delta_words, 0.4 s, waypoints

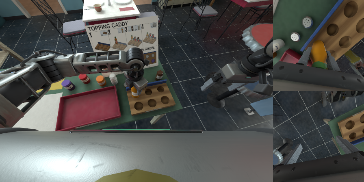R 350 339 195, 0 100 0, -100 0 0, 110. L -5 433 240, 0 100 0, 64 0 -77, 46. Base. Head 0 62. Camera 530, 0 88 47, 100 0 0

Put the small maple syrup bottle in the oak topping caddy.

R right 0 L down 9 close 6 B500500500
